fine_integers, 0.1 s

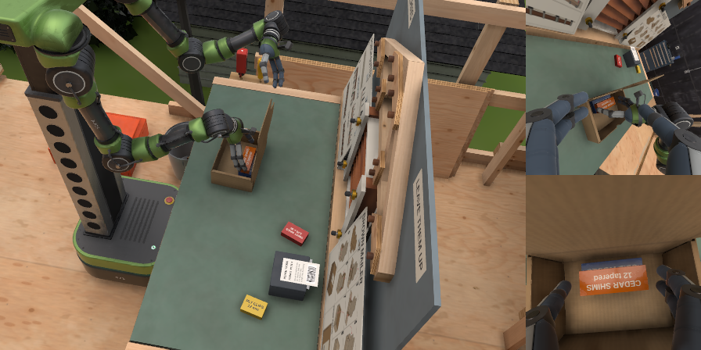R 549 -45 89, 41 -3 -91, -8 -100 0, 119, tips 0 -68 146, 12 67 147, -12 67 146. L 598 142 280, 24 -80 -55, -43 -60 68, 69, tips 0 44 146, 12 -43 146, -12 -42 146. Base. Camera 703 -1162 1472, -5 60 -80, 98 16 6
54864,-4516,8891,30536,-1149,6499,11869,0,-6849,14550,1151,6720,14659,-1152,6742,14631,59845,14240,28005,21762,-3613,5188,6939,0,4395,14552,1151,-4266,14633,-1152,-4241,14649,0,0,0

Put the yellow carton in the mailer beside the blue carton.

53576,-7749,14475,30270,-2900,6016,9675,0,-5615,14551,1152,5474,14653,-1151,5413,14628,59852,14255,27997,21766,-3613,5187,6954,0,4424,14553,1152,-4356,14637,-1151,-4205,14659,-1,-8,-1
